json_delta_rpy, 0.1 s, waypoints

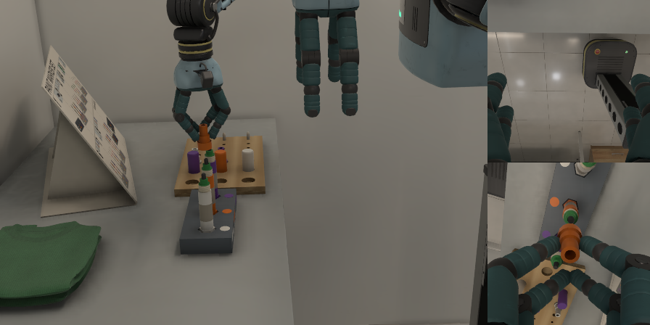R 471 -78 185, -1 0 -100, 96 30 -1, 15, tips 19 -14 131, 19 17 131, -19 7 129, -19 -5 129. L 293 362 376, 0 0 -100, 0 -100 0, 112, tips 19 66 131, 19 -66 131, -19 -66 131, -19 66 131. Base. Camera 362 1048 560, 3 -93 -37, -100 -2 -4

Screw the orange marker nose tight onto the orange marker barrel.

{"right": {"position": {"x": 1.8, "y": 5.6, "z": -3.8}, "rotation": {"roll": 0.3, "pitch": -0.4, "yaw": 0.9}, "grip": 0.00, "thumb": {"thumb_x": 0.0, "thumb_y": 7.8, "thumb_z": -2.6}, "index": {"index_x": 0.0, "index_y": -12.8, "index_z": -4.6}, "middle": {"middle_x": 0.0, "middle_y": -6.8, "middle_z": -2.9}, "ring": {"ring_x": 0.0, "ring_y": 6.5, "ring_z": -2.9}}, "left": {"position": {"x": -0.1, "y": -1.2, "z": 0.6}, "rotation": {"roll": 0.0, "pitch": -0.1, "yaw": 0.0}}}
